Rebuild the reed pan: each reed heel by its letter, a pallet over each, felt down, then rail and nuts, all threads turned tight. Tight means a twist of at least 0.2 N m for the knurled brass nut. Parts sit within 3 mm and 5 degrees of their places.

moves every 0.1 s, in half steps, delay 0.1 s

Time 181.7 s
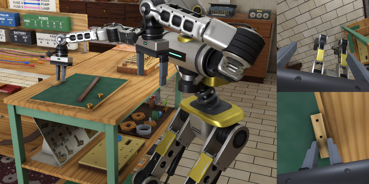C520 R399649688492598482409500541021e474584684 L511586507500600500447500585110e566550465

R514450492
R524426485
R528412483
R524416485
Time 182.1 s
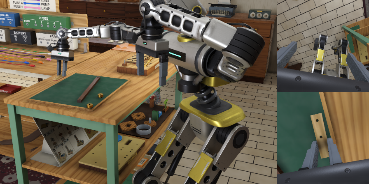C520 R403636686492598482409500541021e480581688 L511586507500600500447500585110e566550465

R514440492
R504468496
R500488500
hold
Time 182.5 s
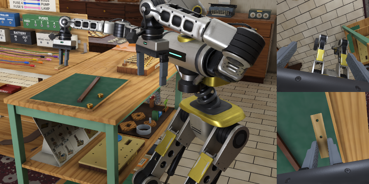C520 R405626684492598482409500541021e481581689 L511586507500600500447500585110e566550465

hold
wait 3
R500500498
hold
hold
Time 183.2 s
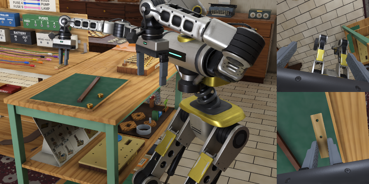C520 R405625684492598482409500541021e481581689 L511586507500600500447500585110e566550465

hold
B500500503
B500500513
R498500500 B500500526
R498500498 B500500540
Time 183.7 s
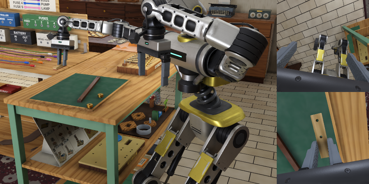C520 R401625678493598481407500537021e477581686 L514586505500600500444500583110e571550465

R498500496 B500500551
L502500498 B500500561
R500500498 B500500568
R500500498 L502500500 B500500573
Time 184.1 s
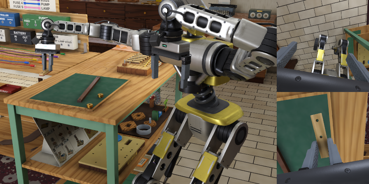C520 R389625653496598480403500523021e465581675 L526586499500600500432500574110e585550467

B500500575
B500500575
B500500571
B500500565
